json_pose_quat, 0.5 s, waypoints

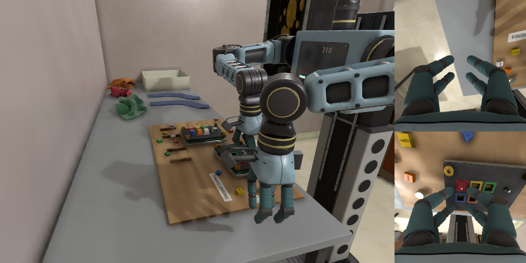R 375 77 64, -7 -1 -100, 15 -99 0, 22, tips 19 -19 131, 19 19 131, -19 19 131, -19 -19 131. L 473 329 92, 0 0 -100, -22 -98 0, 22, tips 19 19 131, 19 -19 131, -19 -19 131, -19 19 131. Base. Camera 693 629 403, -25 -89 -39, -96 27 0
{"right": {"position": [0.375, 0.077, 0.064], "rotation": [0.004, 0.996, 0.077, -0.037], "gripper": 0.022, "thumb": [0.019, -0.019, 0.131], "index": [0.019, 0.019, 0.131], "middle": [-0.019, 0.019, 0.131], "ring": [-0.019, -0.019, 0.131]}, "left": {"position": [0.473, 0.329, 0.092], "rotation": [0.002, 0.994, -0.110, 0.002], "gripper": 0.022, "thumb": [0.019, 0.019, 0.131], "index": [0.019, -0.019, 0.131], "middle": [-0.019, -0.019, 0.131], "ring": [-0.019, 0.019, 0.131]}, "base": [0.000, 0.000, 0.000]}

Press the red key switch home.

{"right": {"position": [0.373, 0.093, 0.058], "thumb": [0.019, -0.020, 0.131], "ring": [-0.019, -0.018, 0.131]}}
